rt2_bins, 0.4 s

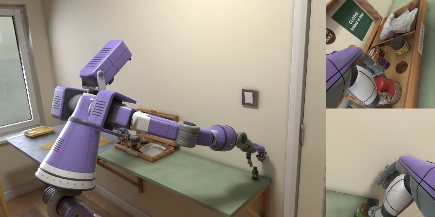R 622 -557 97, 24 0 -97, 91 -34 22, 48, tips 15 15 125, 24 78 125, 7 78 126, -10 41 66. L 474 349 61, 18 2 -98, -64 77 -10, 23, tips 15 -27 124, 24 -64 125, 7 -65 125, -10 -43 56. Base. Camera -601 -1154 730, 68 69 -24, 70 -71 -6

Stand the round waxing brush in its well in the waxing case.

0 128 128 124 128 128 128 132 128 130 128 128 126 128 128 126 128 128 128 128 128 128 128 128 128 128 235 128 129 128 128 128 128 128 127 128 128 128 128 128 128 128
